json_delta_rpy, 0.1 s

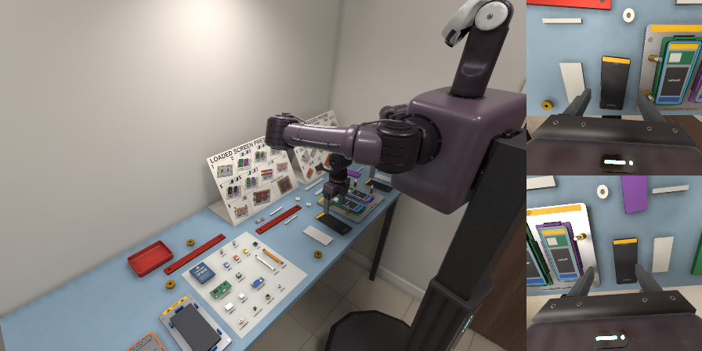R 428 -293 91, 0 1 -100, 21 -98 -1, 76. L 352 68 90, 0 0 -100, 12 -99 0, 84. Base. Camera -250 796 774, 72 -47 -51, -55 -83 -1

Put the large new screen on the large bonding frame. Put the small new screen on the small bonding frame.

{"right": {"position": {"x": 0.0, "y": -7.3, "z": 0.1}}}
